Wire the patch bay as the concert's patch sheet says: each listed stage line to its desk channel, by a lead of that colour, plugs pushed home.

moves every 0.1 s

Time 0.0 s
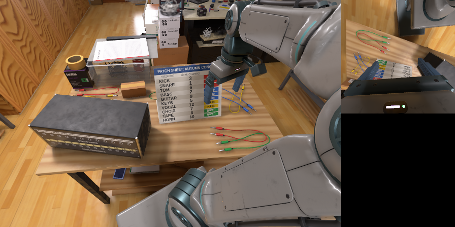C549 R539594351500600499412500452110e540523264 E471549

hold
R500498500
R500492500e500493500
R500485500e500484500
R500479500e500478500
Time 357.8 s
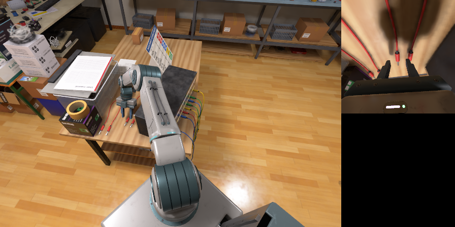C552 R430711407491591459597499475042e474602373 E456552

hold
hold
hold
hold
R500500500501500500493
R500501500501501500500
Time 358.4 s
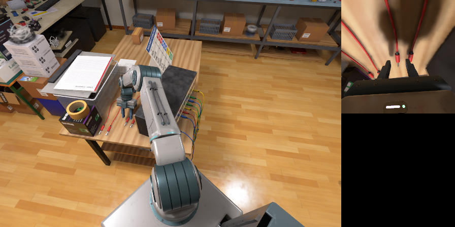C552 R430711407490591460597499475035e474603373 E456552

R500503500500502500494
R500504500500503500500
R500504501500503500500
R500504501
R501506500
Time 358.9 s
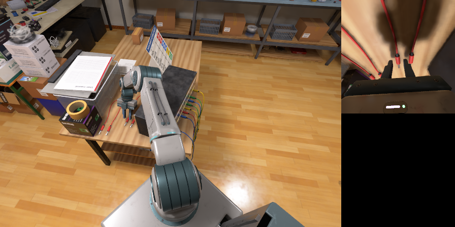C552 R430713407489591461596499471029e474604374 E456552

R500506500
R500506500
R500506499
R499505498
R499504496
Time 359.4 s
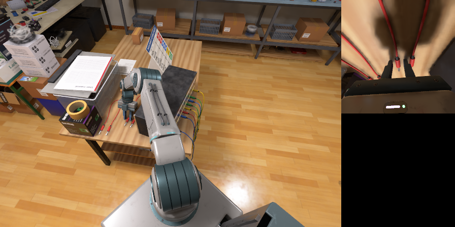C552 R430716407489591461596499471029e474606374 E456552

R499504496
R499503496500500501500
R500500500500500500500
hold
R500500500500500500500
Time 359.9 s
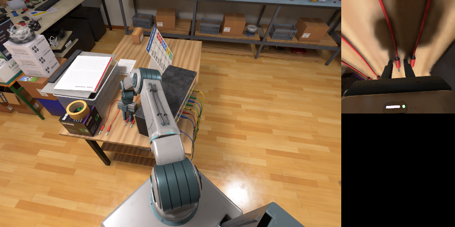C552 R429717406489591461596499471029e474606374 E456552

R500500500
hold
hold
R500501500
R500502500500500500471
hold
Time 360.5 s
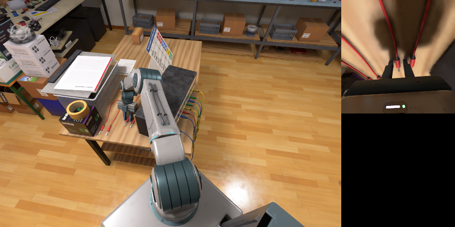C552 R429717406489591461596500471013e474606374 E456552

hold
hold
R499500500
R499493500
R500481499
R501465499
